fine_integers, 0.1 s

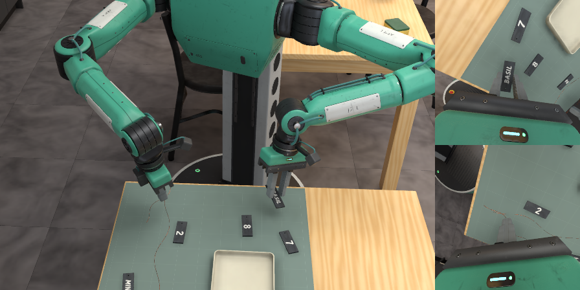R 633 69 64, -17 8 -98, 60 80 -4, 0. L 498 318 60, 23 -5 -97, 74 -64 20, 24. Camera 1530 641 1071, -71 -33 -63, -42 91 0
63291,6867,6447,-9321,-27994,-290,0,49815,31816,6007,27079,12641,2808,2377

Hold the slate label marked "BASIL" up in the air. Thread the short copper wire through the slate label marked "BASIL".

63101,7990,6763,-11207,-26758,-312,0,50633,31333,6513,25660,14284,1841,5
